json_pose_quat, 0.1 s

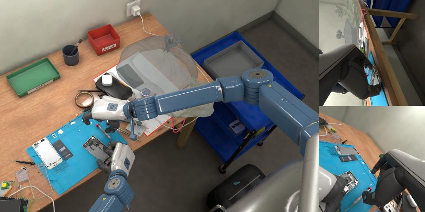R 757 101 68, 19 18 -96, 73 63 26, 43, tips 22 21 174, 22 110 174, 9 62 105, -15 57 94, -31 55 85. L 639 126 19, 73 19 -66, -26 96 -1, 39, tips 19 -24 176, 21 -105 178, 9 -62 94, -14 -59 85, -30 -58 76. Camera 178 408 1323, 35 -40 -85, -59 -79 13
{"right": {"position": [0.757, 0.101, 0.068], "rotation": [0.052, 0.415, 0.900, 0.122], "gripper": 0.043, "thumb": [0.022, 0.021, 0.174], "index": [0.022, 0.110, 0.174], "middle": [0.009, 0.062, 0.105], "ring": [-0.015, 0.057, 0.094], "little": [-0.031, 0.055, 0.085]}, "left": {"position": [0.639, 0.126, 0.019], "rotation": [0.409, -0.123, 0.903, 0.052], "gripper": 0.039, "thumb": [0.019, -0.024, 0.176], "index": [0.021, -0.105, 0.178], "middle": [0.009, -0.062, 0.094], "ring": [-0.014, -0.059, 0.085], "little": [-0.030, -0.058, 0.076]}}

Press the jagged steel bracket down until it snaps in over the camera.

{"right": {"position": [0.757, 0.100, 0.068], "gripper": 0.032, "thumb": [0.022, 0.029, 0.159], "index": [0.023, 0.101, 0.156], "little": [-0.029, 0.055, 0.085]}, "left": {"position": [0.639, 0.126, 0.017], "rotation": [0.407, -0.122, 0.904, 0.052], "gripper": 0.024, "thumb": [0.021, -0.030, 0.176], "index": [0.022, -0.099, 0.177], "ring": [-0.015, -0.059, 0.084]}}
